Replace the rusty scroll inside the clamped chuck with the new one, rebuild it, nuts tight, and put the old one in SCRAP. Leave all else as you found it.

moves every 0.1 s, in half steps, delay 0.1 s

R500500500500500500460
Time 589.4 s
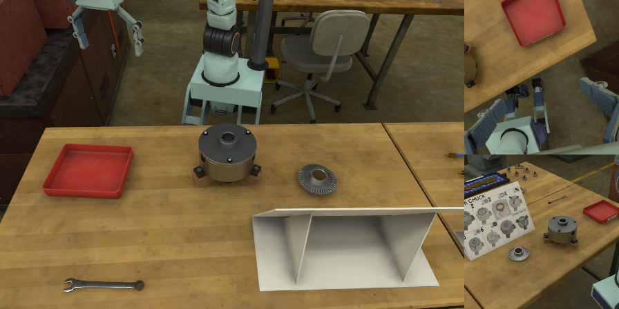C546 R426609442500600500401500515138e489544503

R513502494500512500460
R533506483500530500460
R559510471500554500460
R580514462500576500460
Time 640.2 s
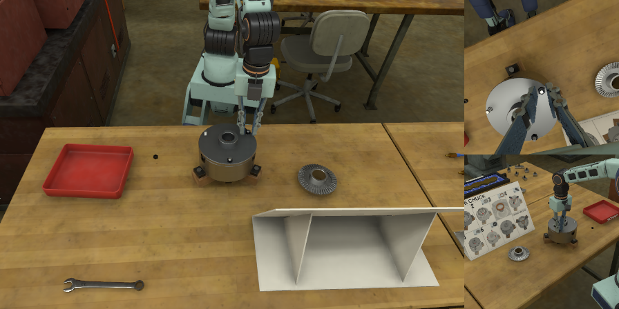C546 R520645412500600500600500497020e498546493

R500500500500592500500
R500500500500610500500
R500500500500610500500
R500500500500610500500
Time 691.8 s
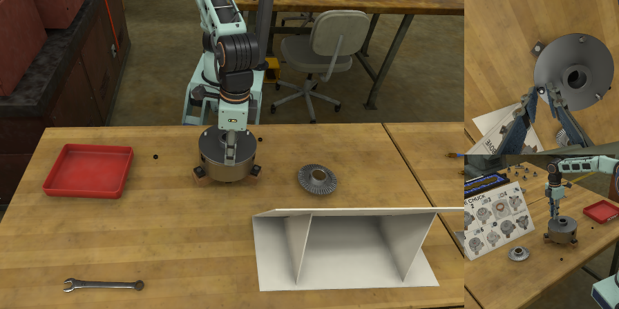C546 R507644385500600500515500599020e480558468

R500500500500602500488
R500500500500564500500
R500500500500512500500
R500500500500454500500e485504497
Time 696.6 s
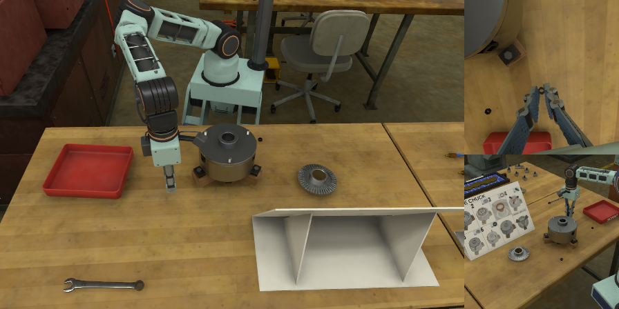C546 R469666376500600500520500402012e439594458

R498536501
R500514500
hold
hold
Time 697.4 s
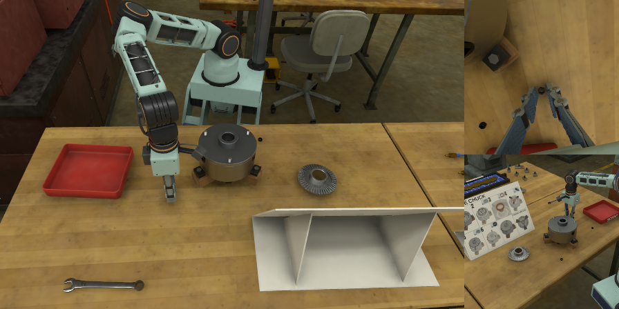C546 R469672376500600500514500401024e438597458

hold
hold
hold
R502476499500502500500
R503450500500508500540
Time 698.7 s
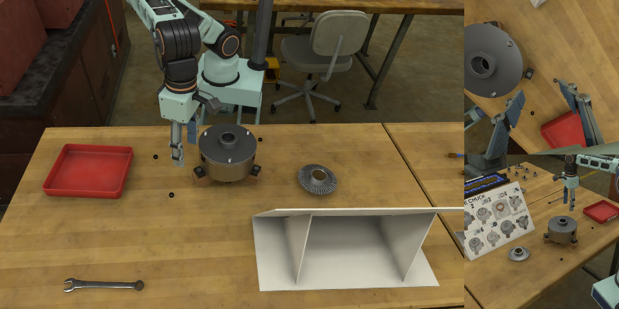C546 R482637385500600499467499406072e448576466

R592498569502540499500e528454534
R583504561502536499500e529462528
R559514545502526499500e521476516
R533522524502514499500
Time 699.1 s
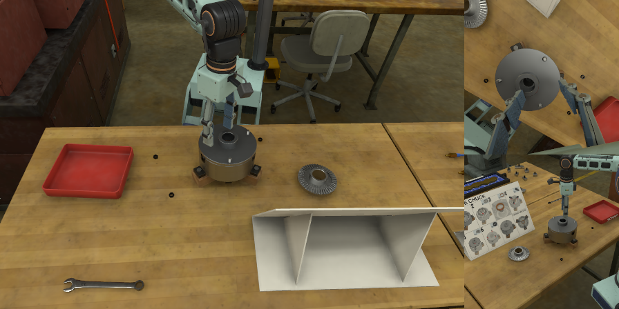C546 R503635400499600499438499421072e455564475

R513518510
hold
hold
hold
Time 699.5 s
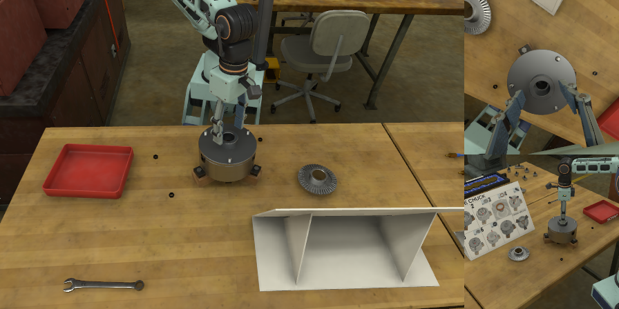C546 R506638402500600500435499424072e456564475

R499512498
R499526498
R499532498
R502528499
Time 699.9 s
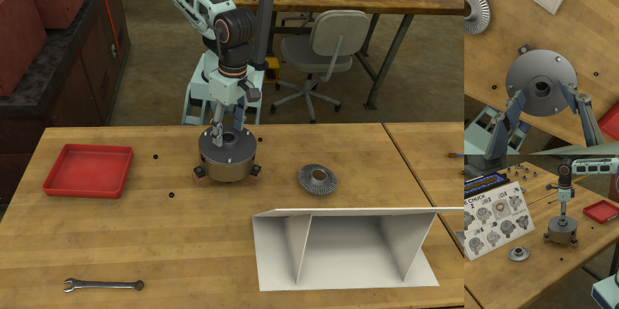C546 R506641402500600500436500423072e455565474

R501516502
hold
hold
R500500497500500500460
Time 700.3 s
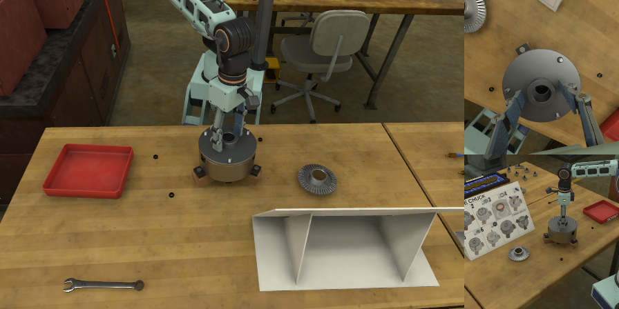C546 R506645402500600500436500423072e455565473

R500500497500500500460
R500500500500500500460
R500500503500500500460
R499500498500500500460
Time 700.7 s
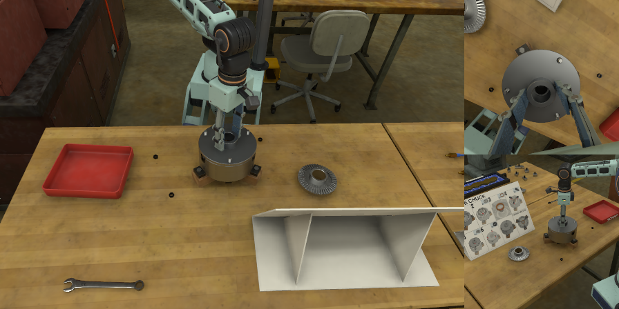C546 R506645402500600500436500423051e455565473

R500500500500500500490
R500500500500500500490
R500500500500500500490
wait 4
R499494498
R499488498
R499482498
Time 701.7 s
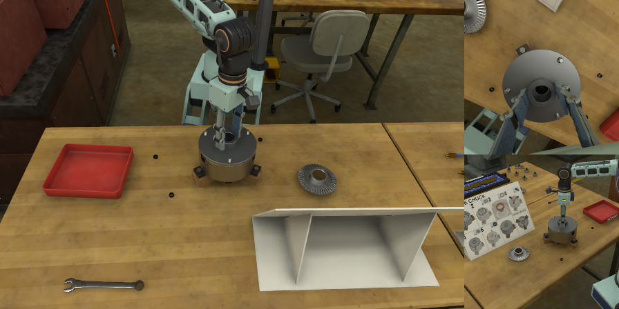C546 R506645402500600500436500423051e455565473

R500476500
R500476500
R500478500
R498474501
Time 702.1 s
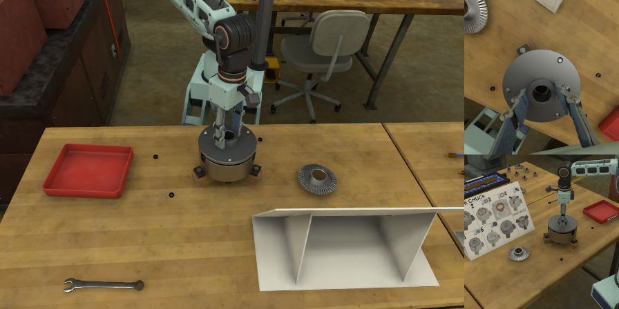C546 R506643402500600500436500423051e455565474

Re497502500
R500486500
R500492500
hold
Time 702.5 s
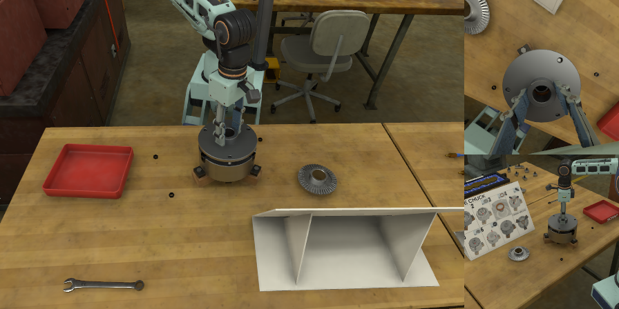C546 R506640402500600500436500423051e455565474

R498484501
R498476501
R500466500
R501458502
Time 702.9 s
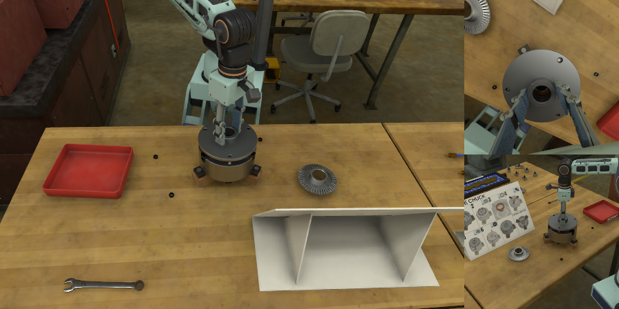C546 R506639402500600500436500424051e455564474

R501452502500496500500
R500444500500492500500
R499436493500490500500
R498432486500488500500
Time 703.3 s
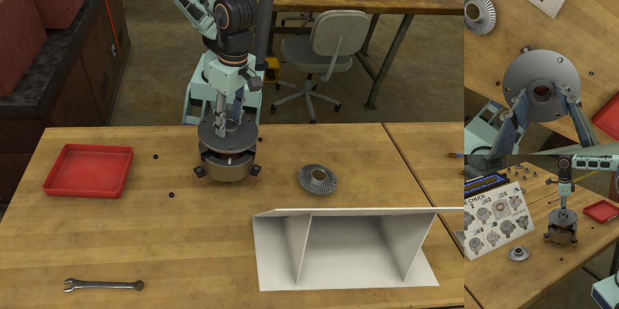C546 R506631402500600500438500422051e457563475

R495438473498486501500
R490448454497484500500
R485468429499484498500e515534437
R481484409500482500500
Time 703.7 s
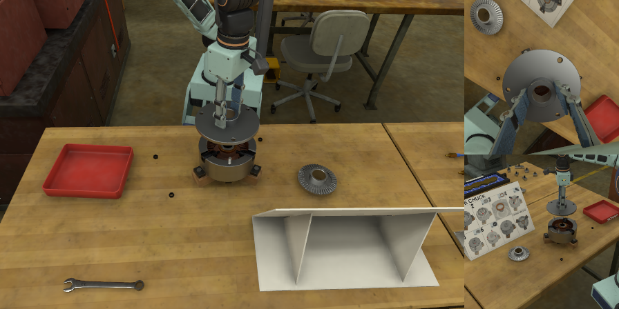C546 R505619395500600500447500415051e460564470

R482492398498480501500
R483494399497480500500
R483506415497482500500
R485526429496482501500
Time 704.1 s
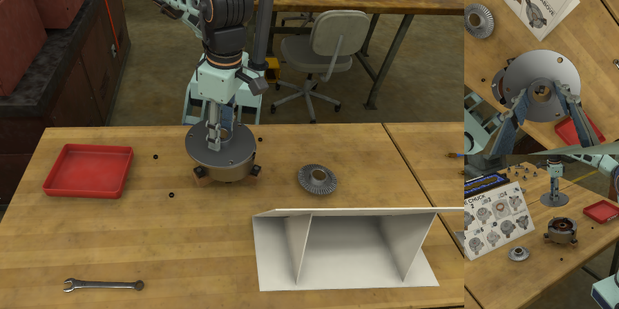C546 R501619374500600502460502408051e469575451

R487554448496480501500
R490576464497480500500e484542477
R494586477497480500500
R496584485500480500500
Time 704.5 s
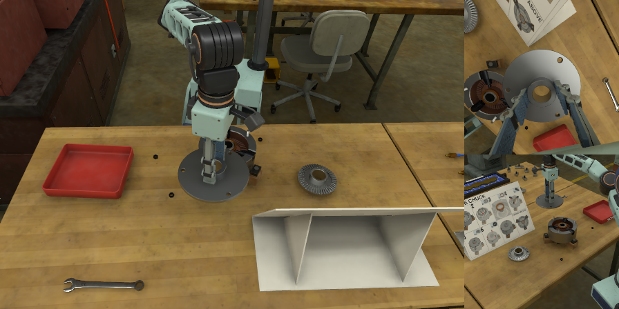C546 R498635361500600500476500403051e470587442

R498574494500482500500
R500568497500484500500
R499560498500486500500e476530497
R500552500500488500500e481528495
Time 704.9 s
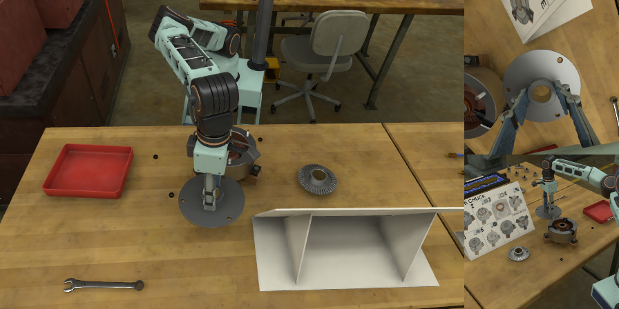C546 R497652359500600500488500401051e466592441

R498544501500492500500
R500536503500496500500
R501528502499498498500
R500522503
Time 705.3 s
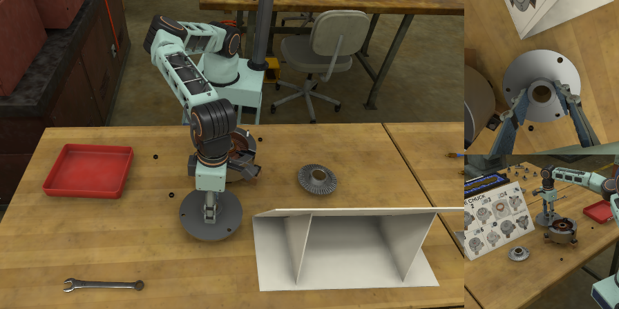C546 R497664359500600500495500400051e463597440

R500512503
R500506503
hold
hold
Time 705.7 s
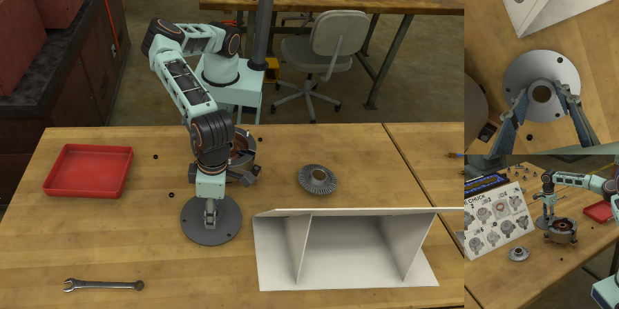C546 R497670359500600500495500400051e461599440

R500502503500500500520
R500500503
hold
R500502500
